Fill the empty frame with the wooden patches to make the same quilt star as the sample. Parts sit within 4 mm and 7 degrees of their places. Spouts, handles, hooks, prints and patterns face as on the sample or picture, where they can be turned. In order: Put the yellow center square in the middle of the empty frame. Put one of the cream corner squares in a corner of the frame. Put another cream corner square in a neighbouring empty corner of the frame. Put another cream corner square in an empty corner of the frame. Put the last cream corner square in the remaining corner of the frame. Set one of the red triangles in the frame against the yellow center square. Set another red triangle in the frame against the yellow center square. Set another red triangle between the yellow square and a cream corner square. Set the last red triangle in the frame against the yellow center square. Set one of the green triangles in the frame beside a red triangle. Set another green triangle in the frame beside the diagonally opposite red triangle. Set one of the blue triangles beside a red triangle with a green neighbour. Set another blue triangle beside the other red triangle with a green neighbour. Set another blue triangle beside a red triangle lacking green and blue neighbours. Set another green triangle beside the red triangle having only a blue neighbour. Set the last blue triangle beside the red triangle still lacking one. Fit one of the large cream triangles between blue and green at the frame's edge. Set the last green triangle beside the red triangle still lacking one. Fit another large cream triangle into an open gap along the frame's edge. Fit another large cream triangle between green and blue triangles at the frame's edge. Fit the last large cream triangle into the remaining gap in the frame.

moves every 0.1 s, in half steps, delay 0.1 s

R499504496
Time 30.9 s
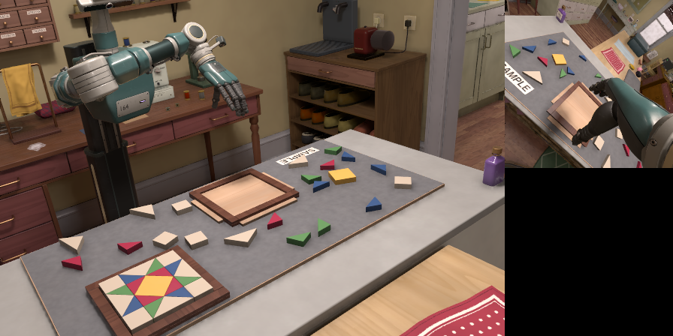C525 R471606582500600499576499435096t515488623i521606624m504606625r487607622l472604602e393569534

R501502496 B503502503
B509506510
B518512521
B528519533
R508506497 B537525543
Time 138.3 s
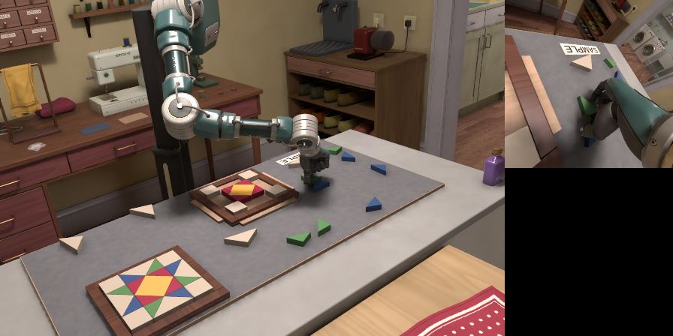C525 R526662565500600500532500595016t517525607i517566608m507544572r490540564l479540558e443597546

Rr500501498
R498498502
R498492502
R496482501500502500500
R488468497500510500500
R475462489500518500500
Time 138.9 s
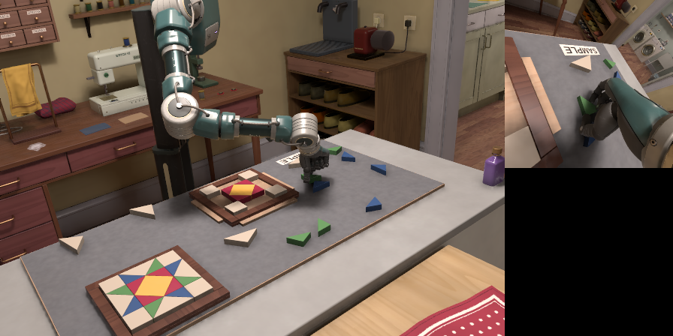C525 R526660565500600500532500595015t517525607i517567609m507544569r490541562l479539556e442597545

R462466481500528500500
R457472476500534500500
R453480474500538500500
R453486472500540500500
R451490472500540500500
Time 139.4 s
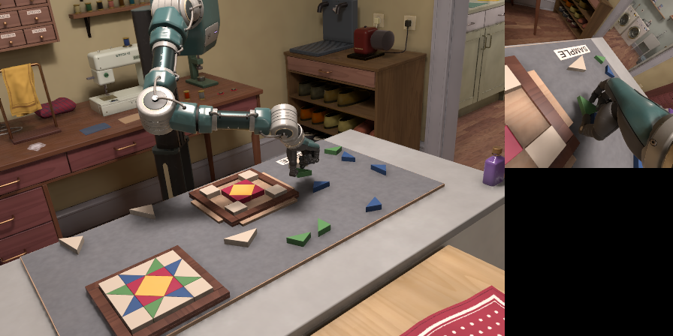C525 R517652560500600500554500584015t517525607i517567609m507544569r490541562l479539556e427589539

R451490472500540500500
R451492474500540500500e439444486
R451494474500538500500e443444491
R451496472500538500500
R451498472500540502500
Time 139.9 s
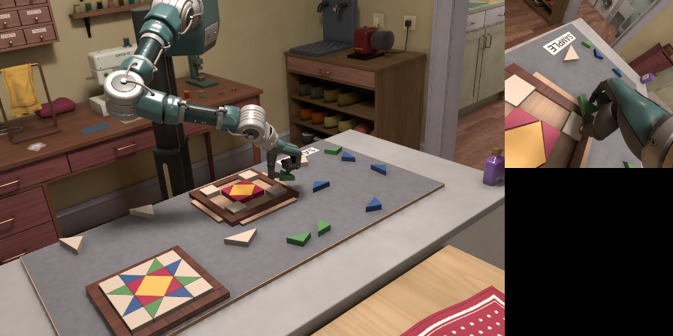C525 R505650552500600500580500560015t517525607i517567609m507544569r490541562l479539556e410576536

R451498472498540502500
R451498474498538500500
R449502473500538500500
R449504473500540500500
R451504472500540502500
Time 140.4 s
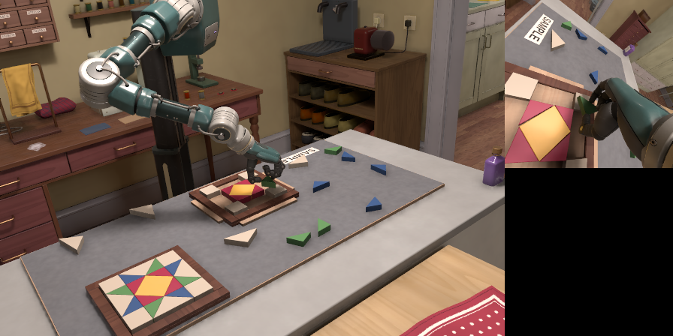C525 R493650544500600500596499529015t517525607i517567609m507544569r490541562l479539556e396569540

R451504472500540502500
R453508474498538502500
R457514476498538500500
R472516484500530500500
R487516492500518500500
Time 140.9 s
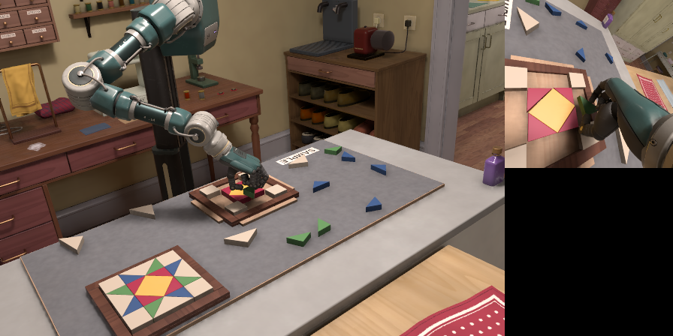C525 R481652536500600500600500494015t517525607i517567609m507544569r490541562l479539556e382574553

R498510500500508502500
hold
hold
R502500502498500500500
hold
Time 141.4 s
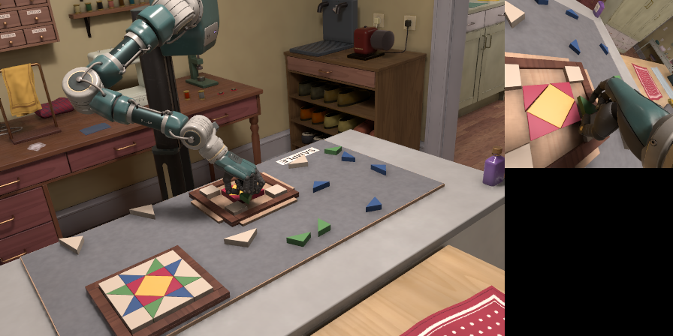C525 R479654535500600501599500485015t517525607i517567609m507544569r490541562l479539556e380578557

hold
R500504502500498500500
R500510502
R500514502500498500500
R500510502
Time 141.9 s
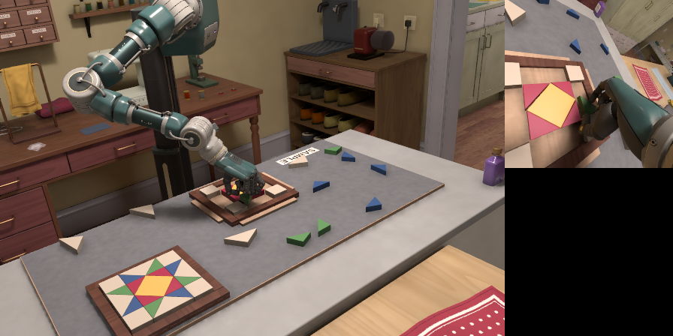C525 R479655534500600500599500486015t517525607i517567609m507544569r490541562l479539556e381578557

R496506503
R493504505
hold
hold
R500502502
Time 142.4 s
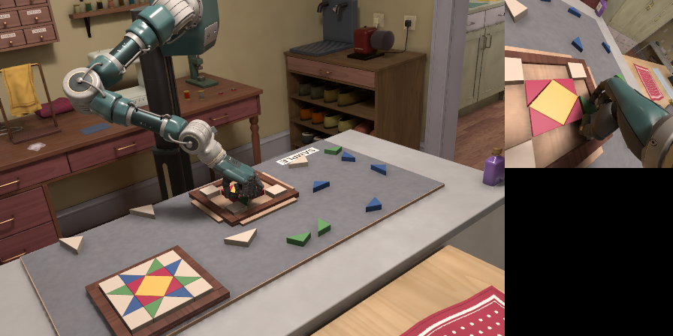C525 R478657535500600500599500486015t517525607i517567609m507544569r490541562l479539556e380578557

R500504502
R500506502
R502506502
hold
hold
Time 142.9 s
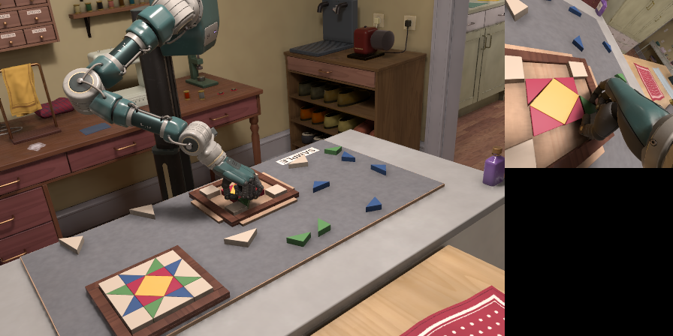C525 R478658535500600500599500486015t517525607i517567609m507544569r490541562l479539556e381578557

hold
Rt499501499i500497499
Rt501500500i500499500
Rt500499500i500501500
Rt500498500i500502500
Rt499497500i499503500
